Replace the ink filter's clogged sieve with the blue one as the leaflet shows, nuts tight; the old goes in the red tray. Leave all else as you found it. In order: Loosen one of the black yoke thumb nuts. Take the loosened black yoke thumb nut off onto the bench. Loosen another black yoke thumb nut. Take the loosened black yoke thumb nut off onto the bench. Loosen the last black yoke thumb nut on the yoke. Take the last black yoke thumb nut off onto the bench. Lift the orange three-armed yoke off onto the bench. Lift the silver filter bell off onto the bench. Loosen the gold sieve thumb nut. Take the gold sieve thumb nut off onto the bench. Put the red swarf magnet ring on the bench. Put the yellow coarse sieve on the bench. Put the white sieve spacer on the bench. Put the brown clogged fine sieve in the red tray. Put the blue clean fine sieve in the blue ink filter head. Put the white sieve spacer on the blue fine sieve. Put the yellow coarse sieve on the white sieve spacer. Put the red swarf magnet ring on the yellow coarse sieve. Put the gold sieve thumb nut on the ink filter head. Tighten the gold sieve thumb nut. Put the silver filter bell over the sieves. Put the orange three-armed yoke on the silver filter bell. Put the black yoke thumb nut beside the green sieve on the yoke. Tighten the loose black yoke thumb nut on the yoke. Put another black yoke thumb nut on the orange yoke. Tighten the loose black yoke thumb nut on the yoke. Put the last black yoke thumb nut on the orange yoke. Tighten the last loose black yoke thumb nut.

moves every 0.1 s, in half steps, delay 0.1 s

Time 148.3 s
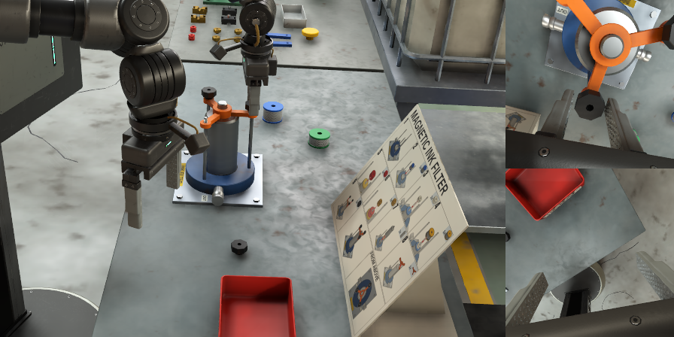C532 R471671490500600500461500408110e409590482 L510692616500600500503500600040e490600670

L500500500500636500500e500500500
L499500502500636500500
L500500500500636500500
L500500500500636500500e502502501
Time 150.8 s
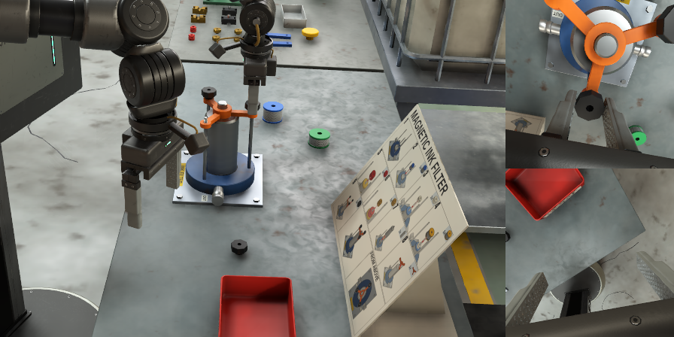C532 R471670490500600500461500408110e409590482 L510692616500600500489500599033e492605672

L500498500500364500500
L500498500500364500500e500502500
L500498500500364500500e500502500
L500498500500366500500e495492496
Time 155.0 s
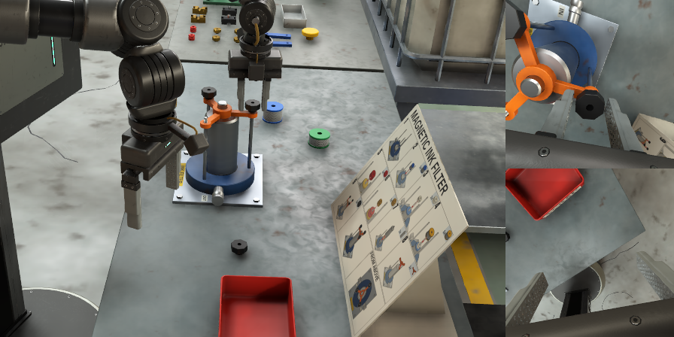C532 R471671489500600500461500408110e409591482 L510691616500600500600500497040e490600671

L500500500500586500500
L500500500500538500500
hold
L500500500500492500500
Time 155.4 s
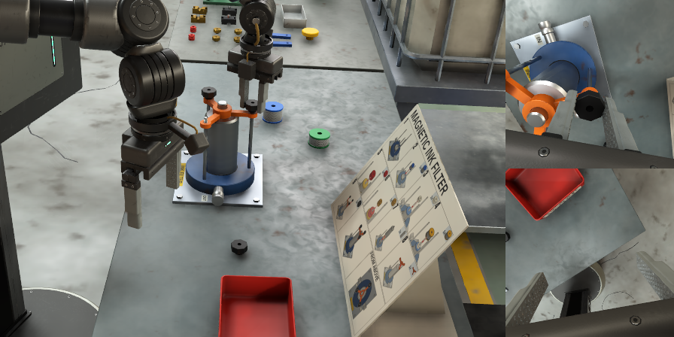C532 R471670490500600500461500408110e409591482 L510691616500600500587500450032e490601671

L500500500500450500500
L500500500500404500500
L500500500500372500500
L501500498500364500500
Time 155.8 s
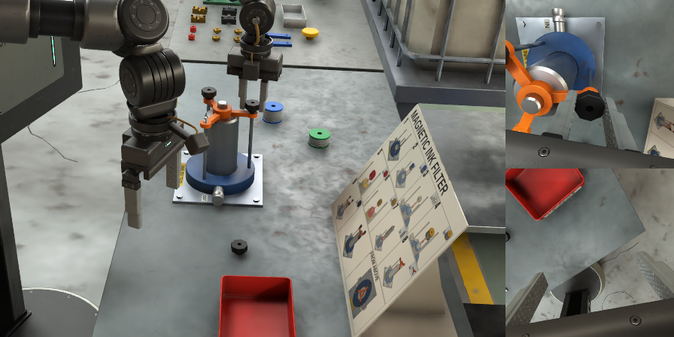C532 R471670490500600500461500408110e409591482 L510691616500600500599500488032e490602672

L501500498500364500500e507512504
L501500498500366500500
L501500498500364500500e498494499
L501500498500364500500
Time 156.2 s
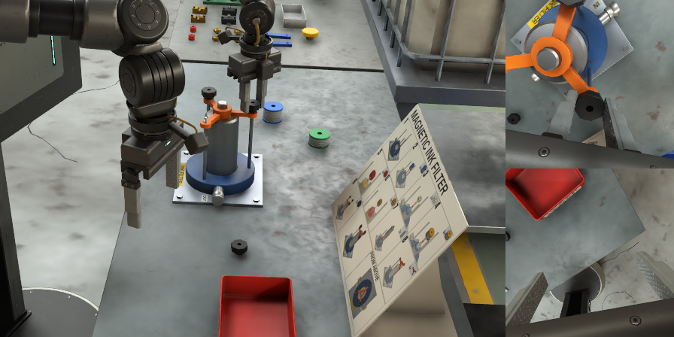C532 R471670490500600500461500408110e409590482 L510691616500600500571500570032e492605672

L501500498500364500500e498498499
L503500500500364500500e498498499
L503500500500366500500e495492496
L503500500500366500500
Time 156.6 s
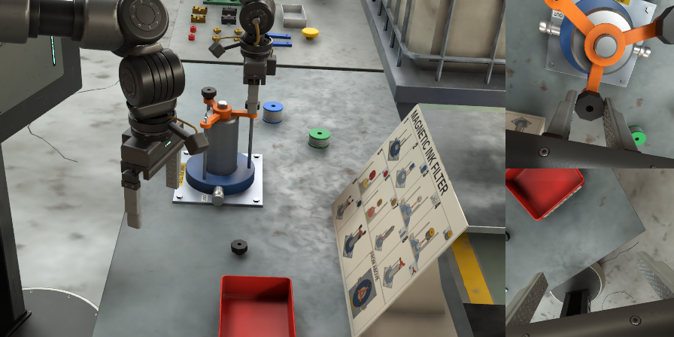C532 R471670490500600500461500408110e409591482 L510691616500600500489500599032e492605672

L502500501500364500500
L502500501500362500500e498496499
L502500501501364498500
L502500501501366498500e498496499
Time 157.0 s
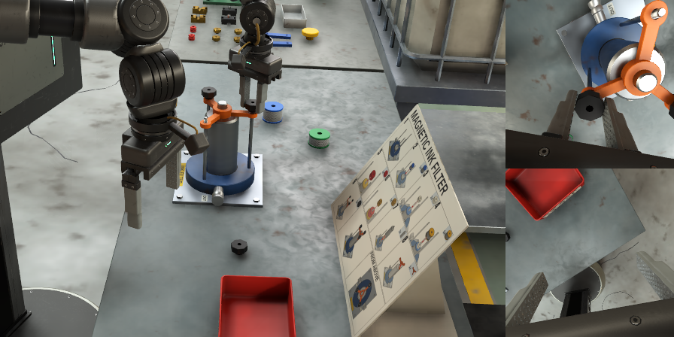C532 R471670490500600500461500408110e409591482 L510691616500600500415500553032e492605672

L502500501500364500500e500500500
L502500501500364500500e497492497
L502500501500364500500
L500500500500366500500e503508503
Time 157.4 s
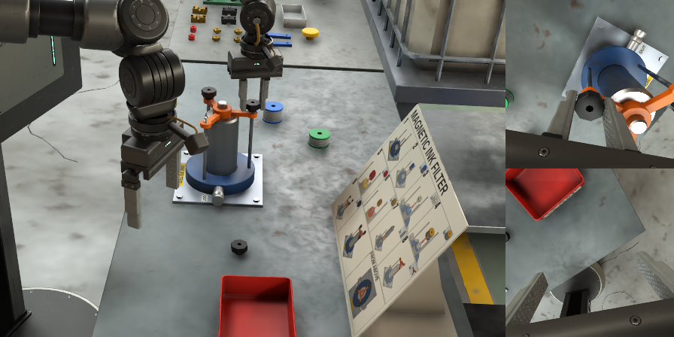C532 R471670490500600500461500408110e409590482 L510691616500600500406500467032e492604672

L500500500500366500500
L500500500500372500500e502504501
L500500500500414500500
L500500500500462500500
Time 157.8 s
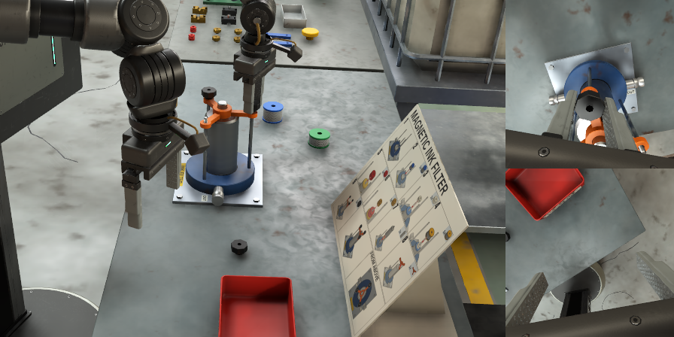C532 R471670490500600500461500408110e409591482 L510691616500600500463500407032e492606673

L500500500500492500500
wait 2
L500500500500500500510
L500500500500500500507
hold
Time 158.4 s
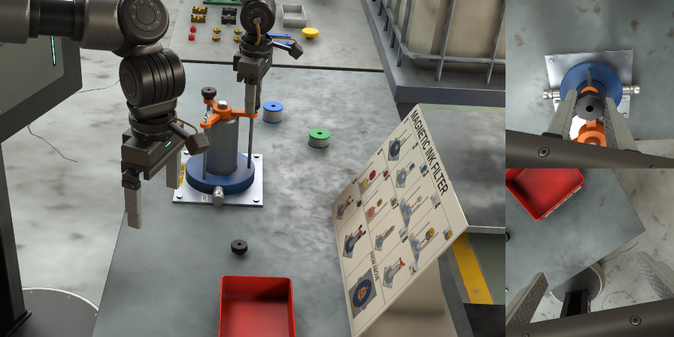C532 R471671490500600500461500408110e409591482 L510691616500600500471500404032e492606673

hold
L500500500500526500500
L500500500500574500500e494486495
L500498500500614500500
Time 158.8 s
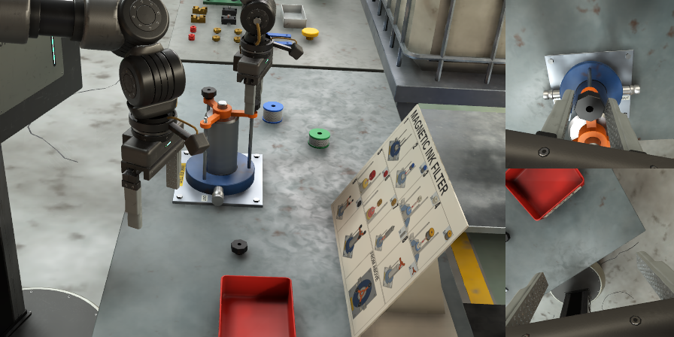C532 R471671490500600500461500408110e409591482 L510691616500600500467500406039e492606673

L499498502500632500500
L499500502500636500500e491484495
L499500502500636500500
L500500500500636500500
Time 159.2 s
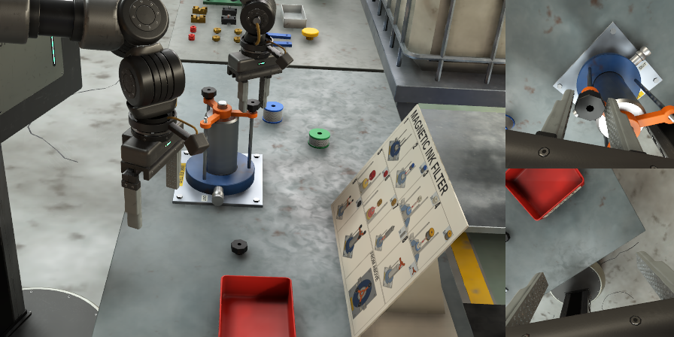C532 R471671490500600500461500408110e409591482 L510691616499600500409500459039e491603672

L500500500500636500500e492482493
L500500500500636500500e497490495
L500498500500636500500
L500500500500634500500
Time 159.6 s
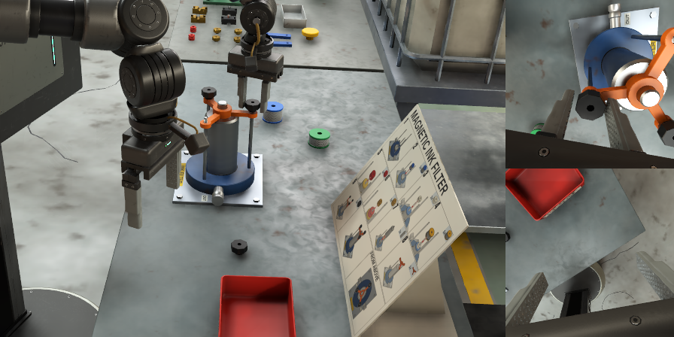C532 R471670490500600500461500408110e409590482 L510691616500600500411500546039e489600670

L500500500500634500500e499500502
L498500499500634500500e505508504
L500500500500636500500
L502500501500636500500
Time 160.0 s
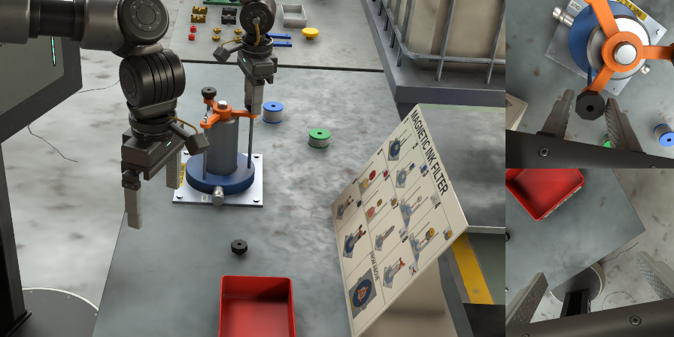C532 R471671490500600500461500408110e409591482 L510691616500600500480500598039e490600670

L500500500500638500500e500502503
L500498500500636500500
L500500500500634500500
L500500500500634500500e500500503
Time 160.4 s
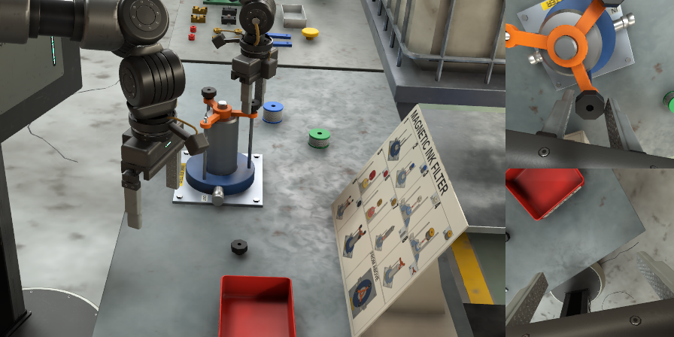C532 R471671490500600500461500408110e409591482 L510691616500600500565500576039e490600671

L499500502500636500500
L500500500500636500500
L500500500500636500500e502502501
L498500499500608500461
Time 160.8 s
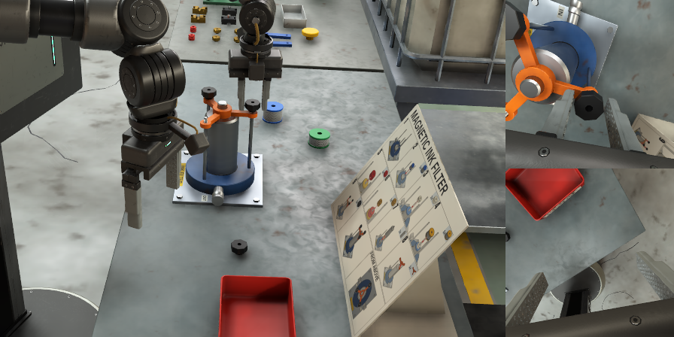C532 R471670490500600500461500408110e409590482 L510691616500600500600500497039e489600671

L500498500500562500500
L500500500
hold
L500500500500500500500
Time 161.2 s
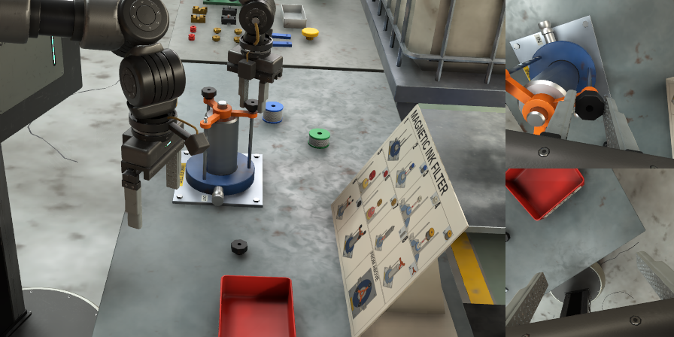C532 R471670490500600500461500408110e409590482 L510691616500600500587500450033e490600671

hold
L500500500500474500500
L500500500500426500500
L500500500500384500500
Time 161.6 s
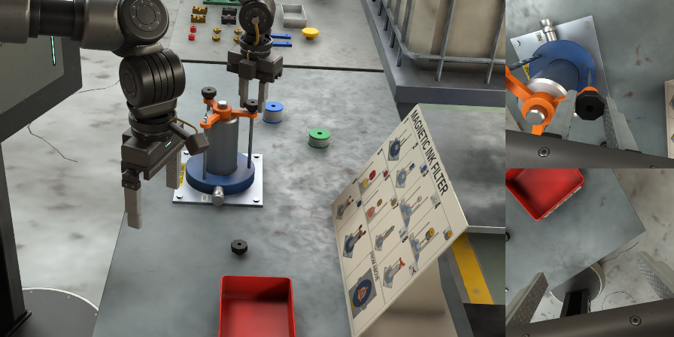C532 R471671490500600500461500408110e409590482 L510691616500600500591500459033e490600671

L500500500500368500500
L501500498500364500500
L501500498500364500500
L501500498498364499500e499500502
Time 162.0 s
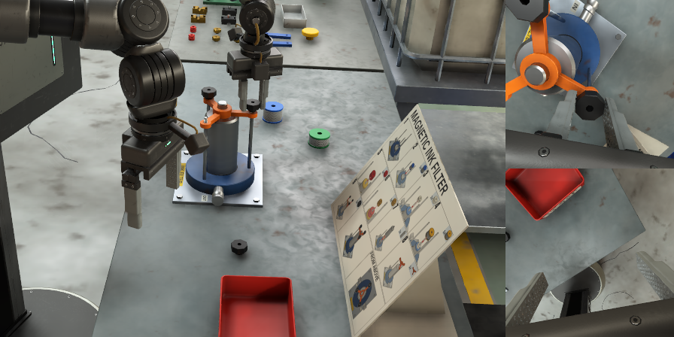C532 R471670490500600500461500408110e409590482 L510691616500600500590500543033e491604672

L501500498498364499500e496492499
L501500498500364500500
L501500498500364500500e503508503
L502500501498364499500e497496500
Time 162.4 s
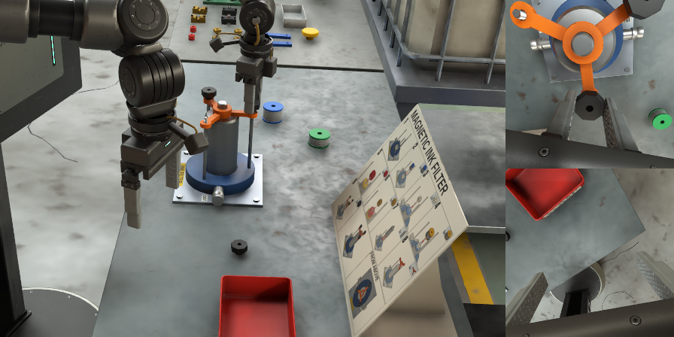C532 R471670490500600500461500408110e409590482 L510691616500600500523500597033e492604672

L502500501500364500500
L502500501500364500500e502502501
L502500501500364500500e498498499
L502500501501364498500e495490496
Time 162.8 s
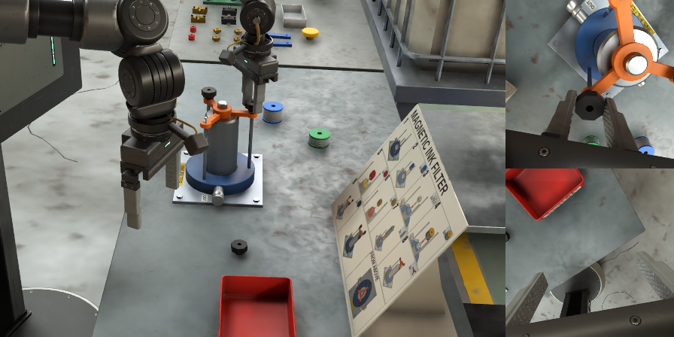C532 R471670489500600500461500408110e409590482 L510691616500600500438500578033e492605672

L502500501501364498500
L502500501501364498500e502504501
L502500501500364500500e497494500
L500500500500364500500
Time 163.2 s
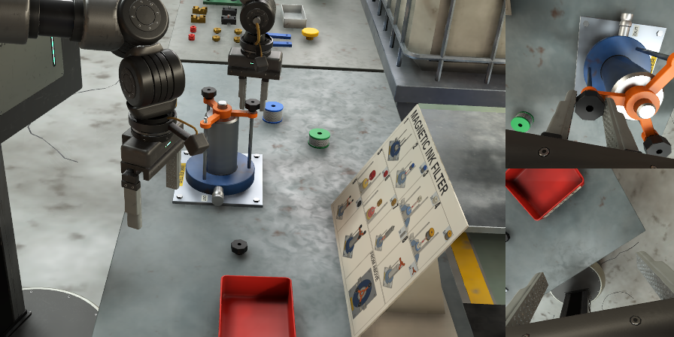C532 R471671489500600500461500408110e409591482 L510691616500600500400500500033e492605672

L500500500501364498500e503502500
L500500500500364500500
L500500500500364500500e500500500
L500500500500390500500e494490498
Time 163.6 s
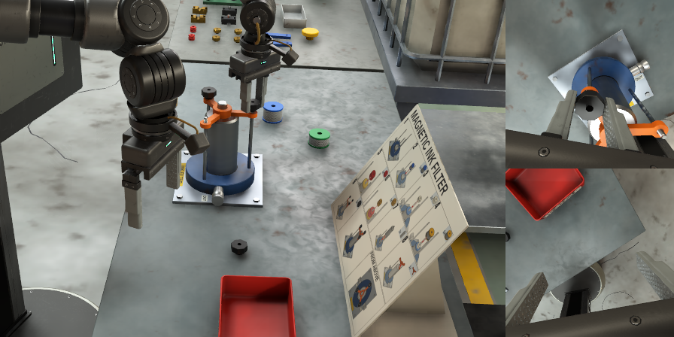C532 R471670490500600500461500408110e409590482 L510691616500600500437500422033e492605673

L500500500500438500500
hold
hold
hold
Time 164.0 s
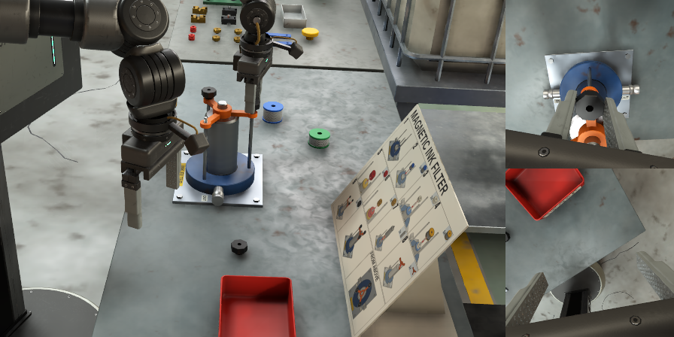C532 R471671490500600500461500408110e409591482 L510691616500600500471500404033e491604672

L500500500500500500510
L500500500500500500507
hold
hold
L500500500500508500500
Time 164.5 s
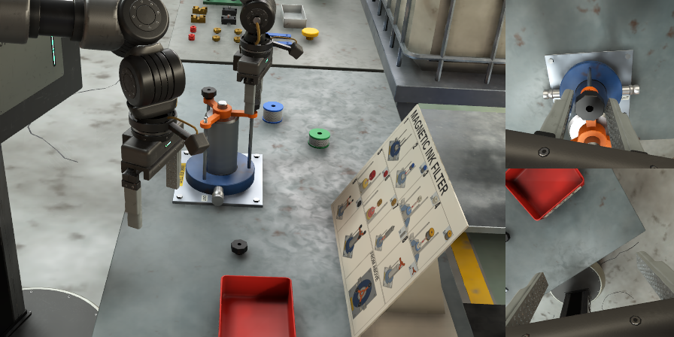C532 R471671490500600500461500408110e409591482 L510691616500600500471500404040e491604672

L500500500500548500500
L500500500500592500500
L500498500500622500500e492482493
L499498502500630500500
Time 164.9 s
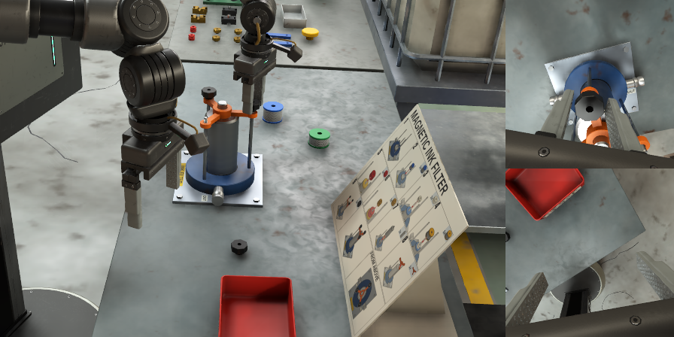C532 R471670490500600500461500408110e409591482 L510691616500600500445499416040e491604672

L500498500500632500500
L500500500500632500500e491484492
L500500500501632498500
L500500500500632500500e498498499
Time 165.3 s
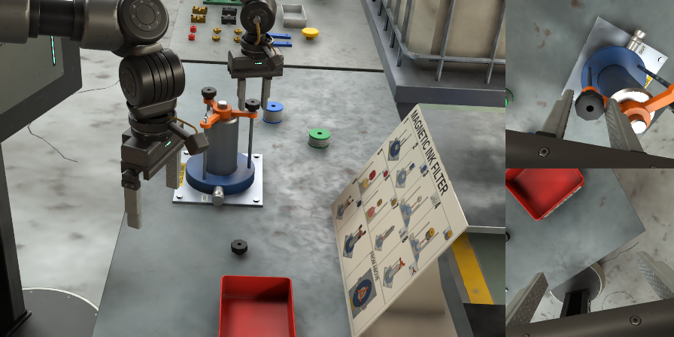C532 R471671490500600500461500408110e409590482 L510691616499600500401499487040e490601671

L500500500500630500500
L500500500500630500500
L499500502500632500500e502502501
L500498500500630500500
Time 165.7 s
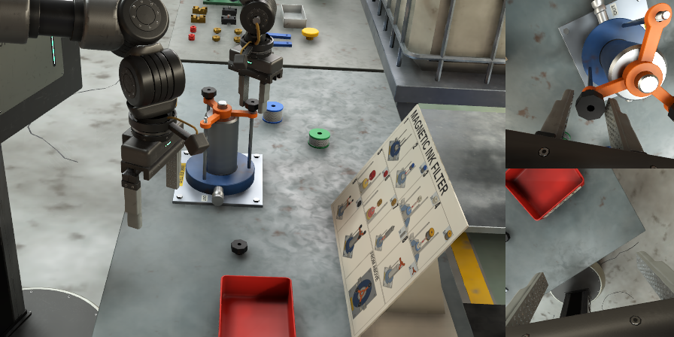C532 R471670490500600500461500408110e409591482 L510691616500600500426500568040e489600670

L500500500500632500500
L500500500500632500500e502502501
L500500500500630500500
L500500500500632500500
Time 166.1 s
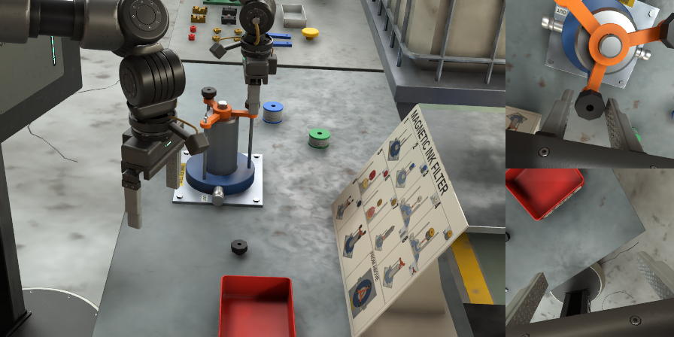C532 R471670490500600500461500408110e409590482 L510691616500600500504500600040e489600670

L500500500500632500500e497498500
L499500502500632500500e502506504
L500498500500632500500
L500500500500630500500
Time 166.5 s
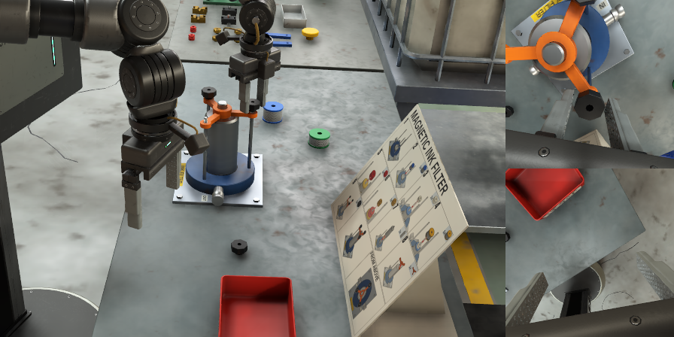C532 R471671490500600500461500408110e409591482 L510691616500600500579500561040e489600671

L500500500500630500500e502502501
L500500500500622500460
L500500500500584500500
L500500500500538500500
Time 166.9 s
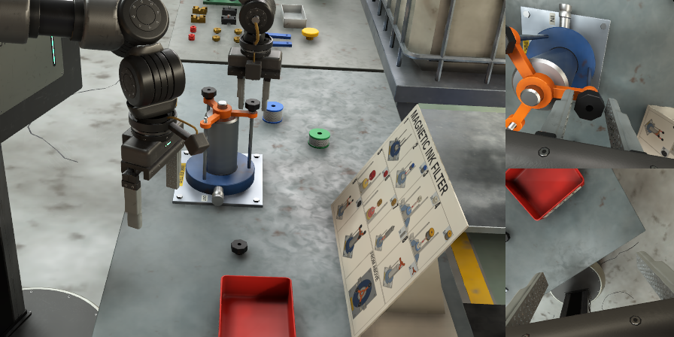C532 R471670490500600500461500408110e409590482 L510691616500600500598500481040e490600671

hold
L500500500500492500500
L500500500500450500500
L500498500500404500500
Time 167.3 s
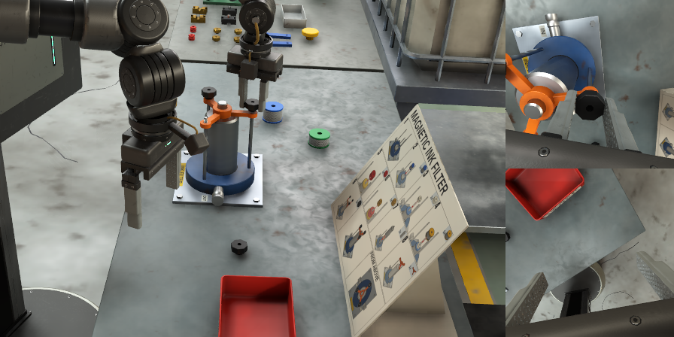C532 R471671490500600500461500408110e409590482 L510691616500600500594500466033e489600671

L500498500500376500500
L500498500500368500500
L500498500500368500500e506512502
L500498500500368500500
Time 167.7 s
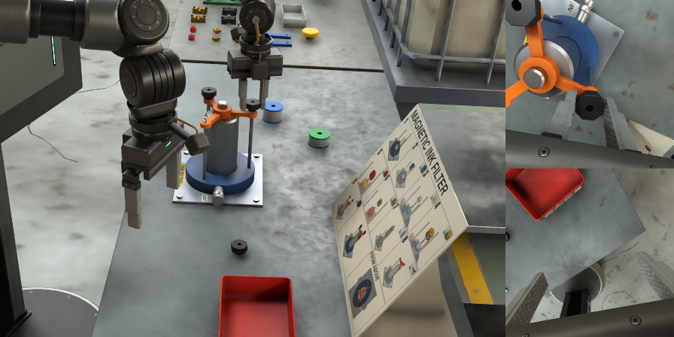C532 R471671490500600500461500408110e409590482 L510691616500600500594500535033e491603672

L500498500500368500500e503506500
L500498500500366500500e497494497
L500496500500368500500
L500496500500368500500
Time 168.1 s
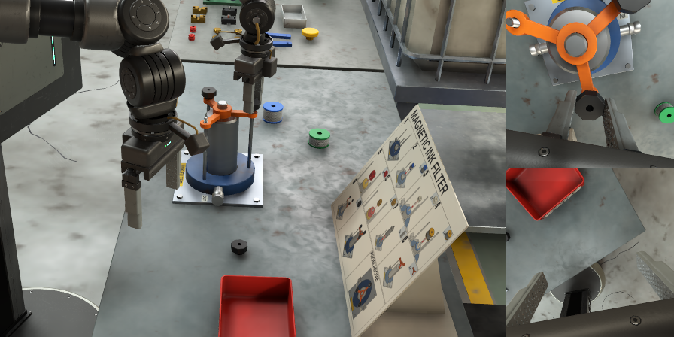C532 R471670490500600500461500408110e409591482 L510691616500600500532500595033e492604672

L500496500500368500500e498496499
L500496500500368500500e494486495
L500496500500368500500
L500496500500368500500
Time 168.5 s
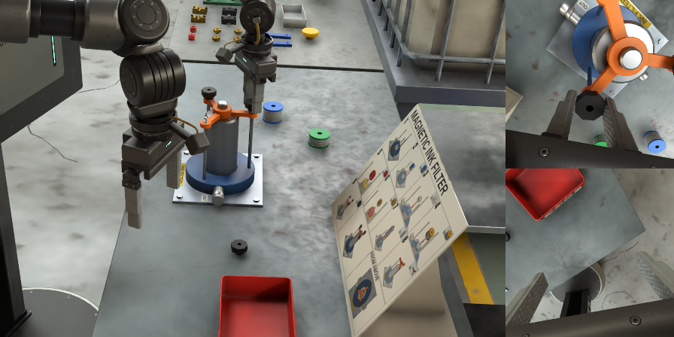C532 R471670490500600500461500408110e409590482 L510691616500600500448500585033e491604672

L500496500500368500500e497494500
L500494500501366498500
L500494500501366498500e497494497
L500494500500368500500e497496500
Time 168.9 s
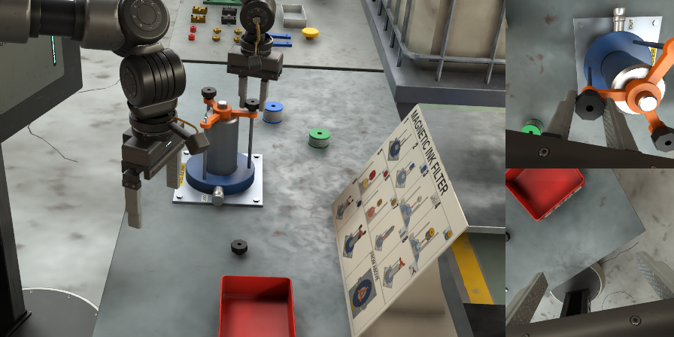C532 R471670490500600500461500408110e409590482 L510691616500600500401500515033e491604672

L500494500500370500500e494488498
L500494500500368500500
L500494500500366500500
L500494500500374500500e503508505
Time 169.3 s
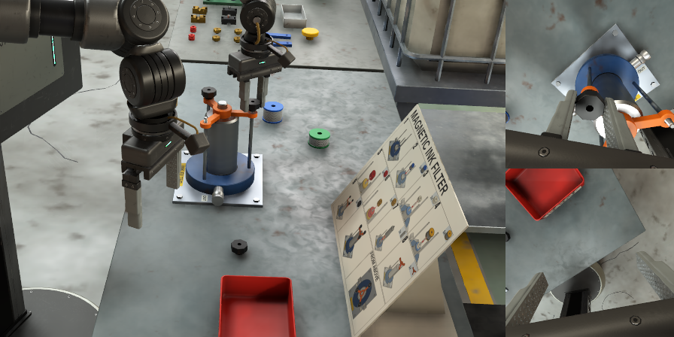C532 R471670490500600500461500408110e409590482 L510691616499600500425500434033e491604672

L500494500500416500500
L500496500500462500500
hold
hold
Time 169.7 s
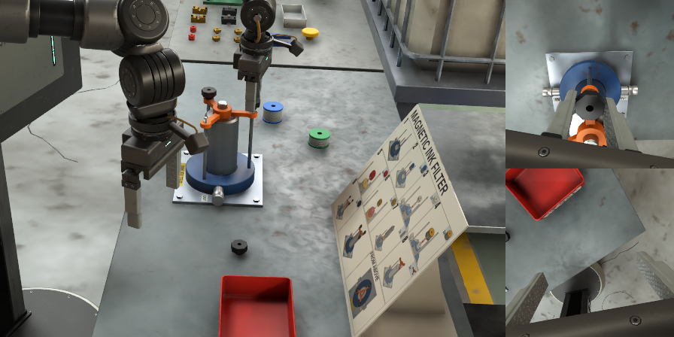C532 R471670490500600500461500408110e409590482 L510690616500600500475500403033e492605673

hold
L500474500500508500500
L503450500501522498500e476452494
L519444503501558498500e470444489
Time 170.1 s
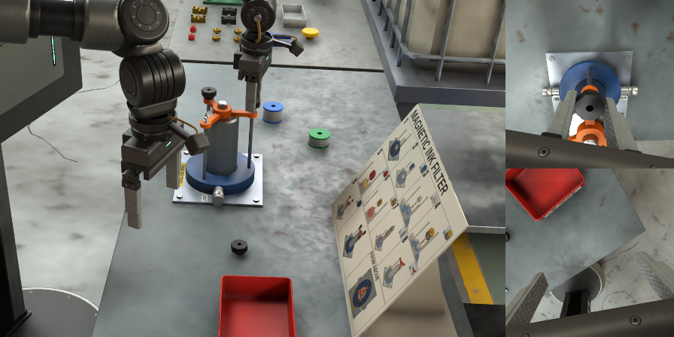C532 R471671490500600500461500408110e409591482 L510689616499600500474500403033e492605673

L537458506500592500500e481462486
L566492510500616500500
L592526514500624500500
L602558518500626500500
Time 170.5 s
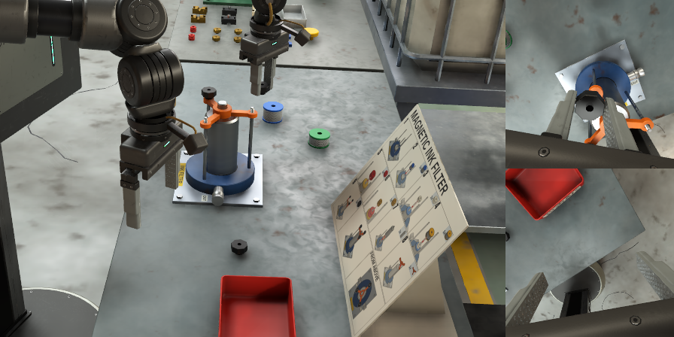C532 R470670489500600500461500408110e409590482 L516681617500600500430499429033e488597670

L600572516501626498500
L592582514500626497500e531556458
L584586513500624497500e534572461
L577592512500622497500e539592468
